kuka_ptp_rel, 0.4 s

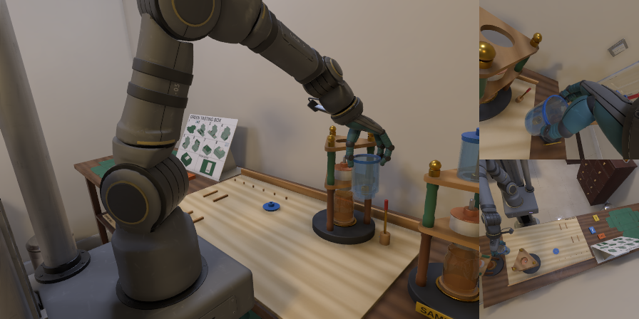R joints 54 13 48 110 -46 35 57, 510 -115 273, 0 0 -100, 82 -57 0, 52, tips 13 6 105, 18 71 105, 3 71 105. Torso joints 568. Base. Camera -95 -416 492, 60 74 -30, 76 -65 -8

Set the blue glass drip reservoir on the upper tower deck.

PTP_REL {A1 -5.94, A2 6.97, A3 3.08, A4 -19.95, A5 3.44, A6 13.21, A7 -12.33}
GRIP(37.9)
